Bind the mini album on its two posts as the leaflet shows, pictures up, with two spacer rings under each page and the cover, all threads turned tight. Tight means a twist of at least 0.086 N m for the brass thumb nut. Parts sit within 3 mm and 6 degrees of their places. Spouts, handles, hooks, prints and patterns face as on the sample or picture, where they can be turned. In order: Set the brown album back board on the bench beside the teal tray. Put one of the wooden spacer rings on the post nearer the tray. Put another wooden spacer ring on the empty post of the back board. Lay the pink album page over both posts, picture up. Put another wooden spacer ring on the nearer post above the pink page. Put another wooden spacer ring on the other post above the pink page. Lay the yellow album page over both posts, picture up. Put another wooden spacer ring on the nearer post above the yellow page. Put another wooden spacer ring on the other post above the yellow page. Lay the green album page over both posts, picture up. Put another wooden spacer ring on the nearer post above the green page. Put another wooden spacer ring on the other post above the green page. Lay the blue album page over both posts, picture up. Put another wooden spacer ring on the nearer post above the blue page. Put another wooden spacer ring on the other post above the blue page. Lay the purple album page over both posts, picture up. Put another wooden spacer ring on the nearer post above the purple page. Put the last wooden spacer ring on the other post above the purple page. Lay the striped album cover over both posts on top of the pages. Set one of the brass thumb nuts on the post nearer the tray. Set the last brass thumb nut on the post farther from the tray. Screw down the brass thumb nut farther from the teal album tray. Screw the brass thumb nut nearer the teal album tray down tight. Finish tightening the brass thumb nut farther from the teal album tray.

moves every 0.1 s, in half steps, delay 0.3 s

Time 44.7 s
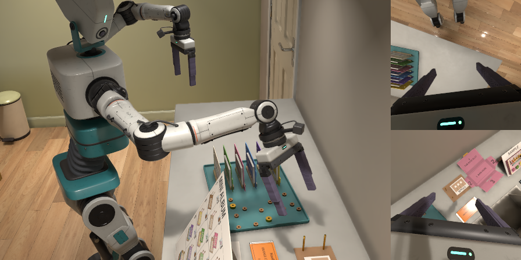C529 R560694481533589468427502431128e465641485 L479671658500600500454500589128e422612707

R519500491490506495500e516506509
R513500494495504497500
hold
hold
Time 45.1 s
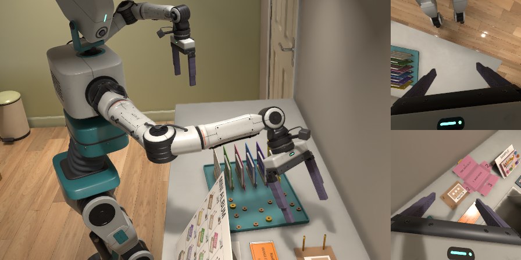C529 R565696477534584458421501438128e470645488 L479671658500600500454500589128e422611707

hold
R500514500500500500460
R500532500500500500460
R500554500500500500460
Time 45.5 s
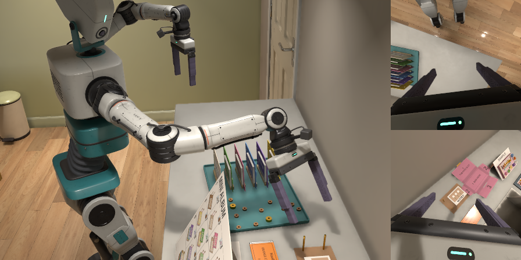C529 R567696476534583455420500440128e471646489 L479671658500600500454500589128e422611707

R500568500
R500572500
R500566500497498500460
R500548500499498499460
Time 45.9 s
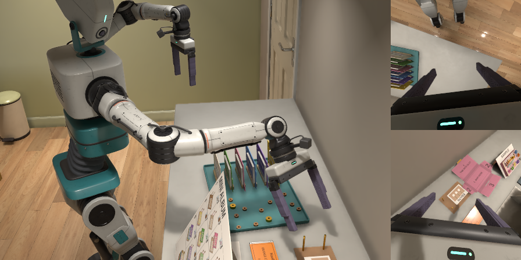C529 R567705476534583455420500440118e471646489 L479671658500600500454500589128e422611707

R500532500500500500469
R500514500
hold
hold
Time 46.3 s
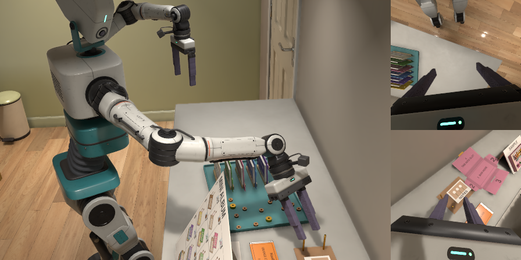C529 R567718476535582455420500439038e472649490 L479671658500600500454500589128e422611707

hold
R500500500
R500502506
R496508517
R496518520500498500500
R498528513
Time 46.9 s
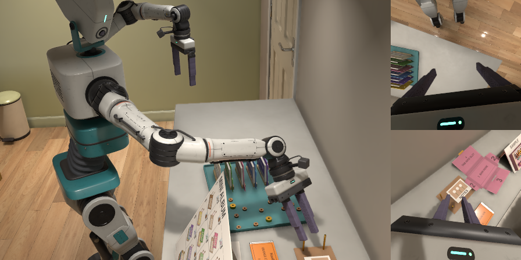C529 R567719476534582454420500440036e472650490 L479671658500600500454500589128e422611707

R498538507
R499544501
R500540500
R500530500
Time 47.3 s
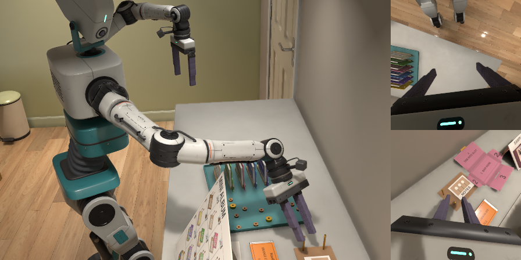C529 R567724479535582455421500439036e472650491 L479671658500600500454500589128e422611707

R499518501
R500506500
hold
hold
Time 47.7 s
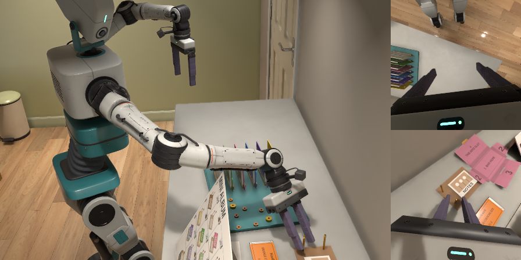C529 R566731479534582455421500439036e474653492 L479671658500600500454500589128e422611707

R500500500501500499464
hold
hold
hold
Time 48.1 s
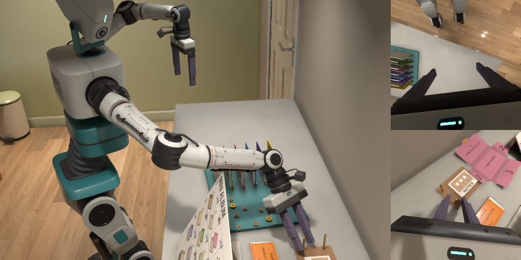C529 R567732479535582455421500439036e474653492 L479671658500600500454500589128e422611707

hold
hold
hold
hold
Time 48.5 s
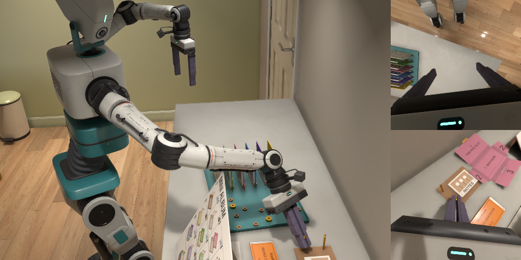C529 R566732479535582455421500439004e473653492 L479671658500600500454500589128e422611707

R501500504
R501498513
R500496521
R500494524
R500486524
R499476520
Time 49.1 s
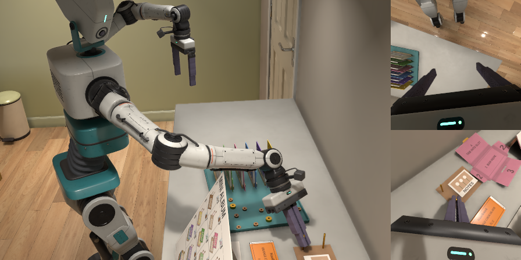C529 R566732481535582455421500439004e474653492 L479671658500600500454500589128e422611707

R499468514
R498464507
R500452503
R500430500
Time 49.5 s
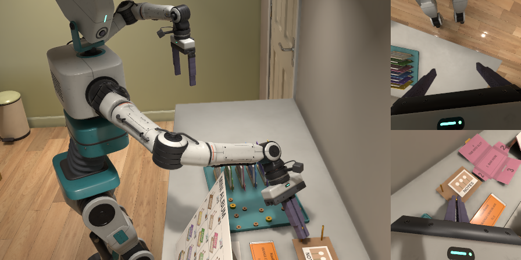C529 R566728486535582455421500439004e474653492 L479671658500600500454500589128e422611707

R500410500
R500400500
R500396508
R497396521
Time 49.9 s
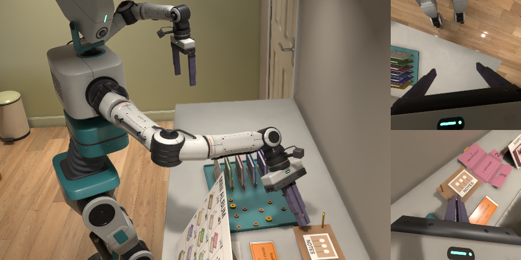C529 R566715486535582455421501439004e473650491 L480671658500600500454500589128e422611707

R495400537499500501500
R490408549
R484416560e524490518
R475424568
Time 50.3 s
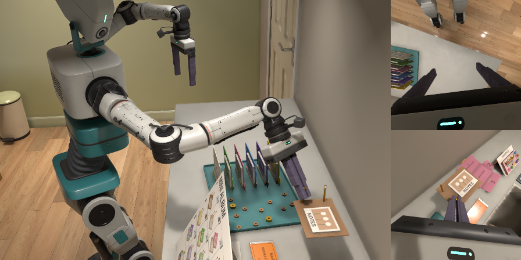C529 R566692490535583456421501439004e473647491 L479671658500600500454500589128e422611707

R466432570
R461444564
R460454560e513482512 Le499500501
R463466552e503462503 Le499500501
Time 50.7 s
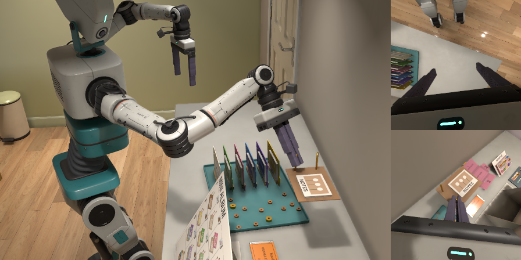C529 R561674503535582455421500439004e478645495 L479671658500600500454500589128e422611707

R468474542e495452497 Le499500501
R468480536e490452495
R467478538e489448497
R461476543e490446501
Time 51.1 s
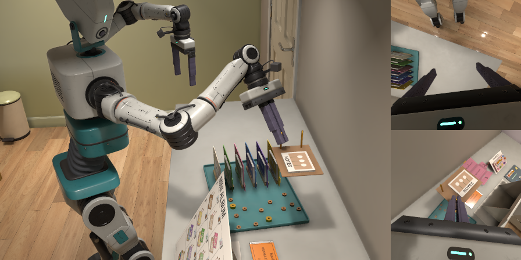C529 R553664516535582455421500439004e481640498 L479671658500600500454500589128e422611707

R455476546e490444504
R451476550e491442508
R447472564e496436520
R445472573e500432533
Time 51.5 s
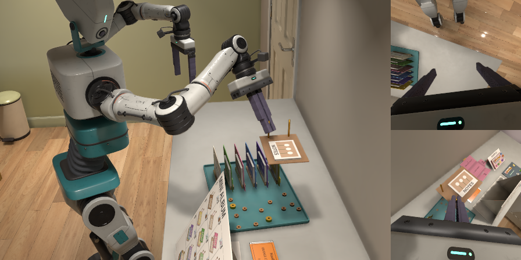C529 R545660525535582455421500439004e479629497 L479671658500600500454500589128e422611707

R451474571e502440536
R461478562e504452534
R475486544e504466526
R484492527e502480517
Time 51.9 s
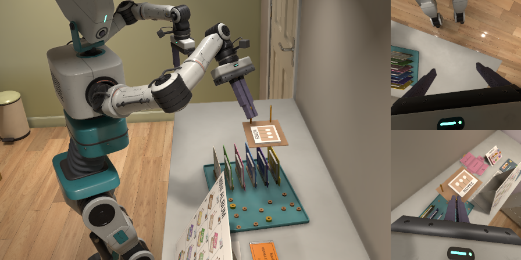C529 R533654539535582455421500439004e478615502 L479671658500600500454500589128e422611707

R492496512
hold
hold
R500500500
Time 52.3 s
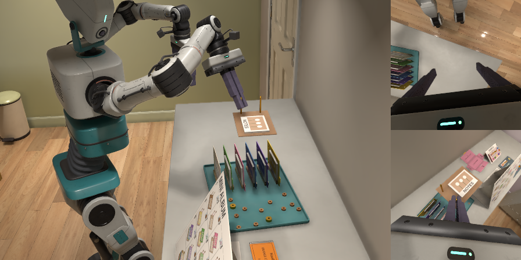C529 R528651547535582455421500439004e479607508 L479671658500600500454500589128e422611707

B500500499
B500500492
B500500480
B500500466
R500500497 L500500497 B500500453
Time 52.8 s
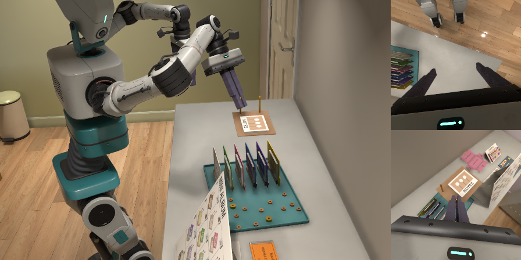C529 R527651547534583455421500439004e478607508 L480671658500600500454500589128e422611707

R500500497 B500500443
R500500497 L500500497 B500500436
B500500430
R498500499 L501500498 B500500427
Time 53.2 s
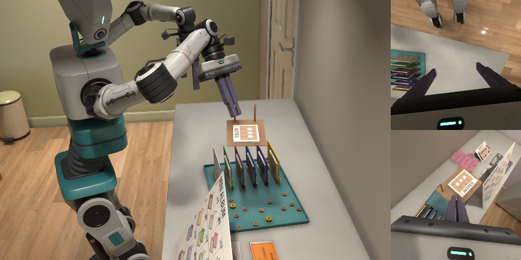C529 R520651531529583451414500449004e469607499 L486671647500600500465500594128e433611703

B500500427
B500500430
B500500436
B500500443
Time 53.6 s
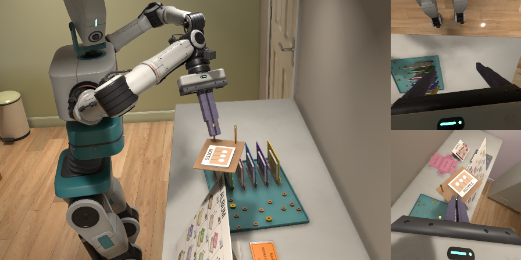C529 R502651503518583446405500468004e446608484 L494671624500600500486500599128e453611690

B500500453
R501498503 L499500502 B500500465
B500500478
hold
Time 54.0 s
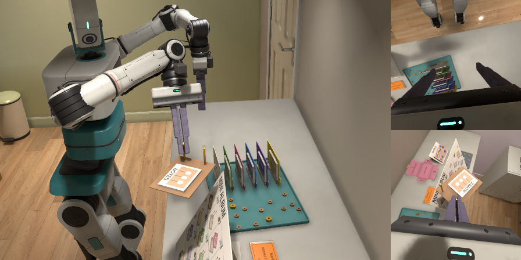C529 R482651483507583444401500487004e422608474 L496671603500600500505500600128e470611675

R501500502 L501500504
hold
hold
hold
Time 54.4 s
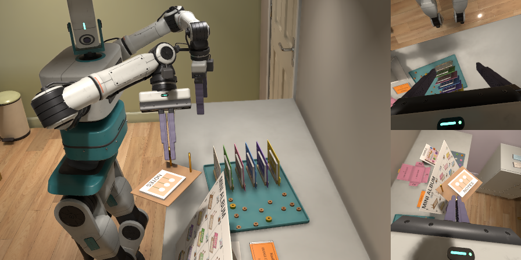C529 R475651478504583444400500492004e412607472 L496671597500600500510500599128e476611669

E501501
E515505
E541513
E575523
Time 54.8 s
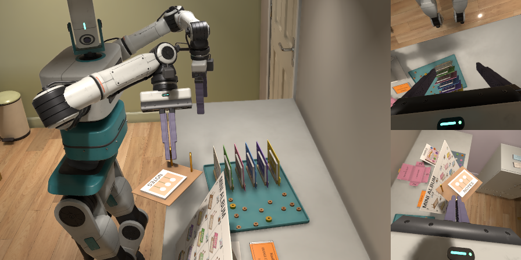C529 R476651478504583444400500492004e413607472 L496671598500600500510500599128e475611670

E606534
E630541
E644546
E647546
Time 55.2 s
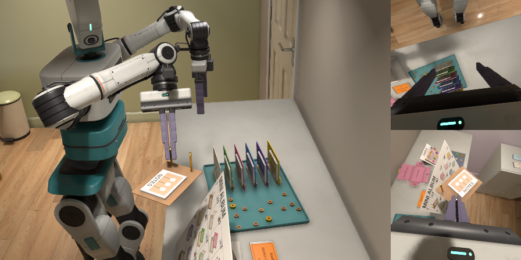C529 R476651478504583444400500492004e413607472 L496671598500600500510500599128e475611669

E637543
E617537
E587528
E552516
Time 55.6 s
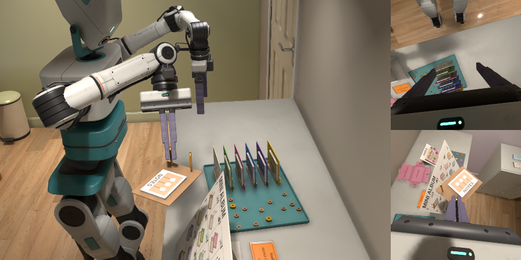C529 R476651478504583444400500492004e413607472 L496671598500600500510500599128e475611669

hold
hold
hold
hold
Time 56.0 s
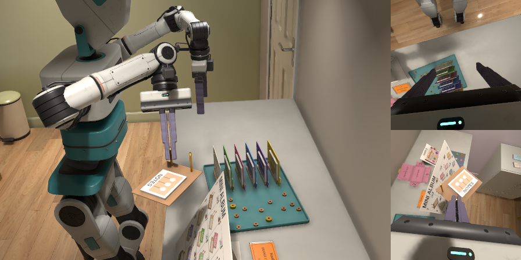C529 R476651478504583444400500492004e413607472 L496671598500600500510500599128e475611669

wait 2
R503486508500496502500 L505488508500498500460
R504472518502492504500e501478512 L512480517498494500460
R508462535507484507500e504472518 L524482538494488499460
R512460551509476511500e510472521 L537490558492484499500
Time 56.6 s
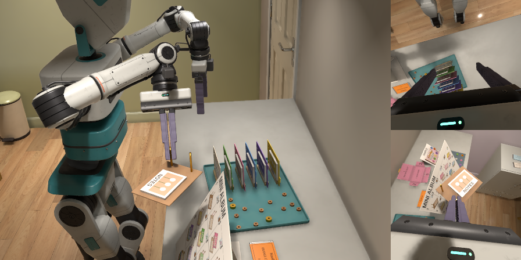C529 R476651478504583444400500492004e413607472 L496671598500600500510500599128e475611669

R515466561511470513500e515474523 L546500573490480499500
R515472565511468513500e517476522 L551510581490476501460
R513478565511468511500e516480520 L553518583490476501460
R513486565513466511500e510476521 L553524583490476499460
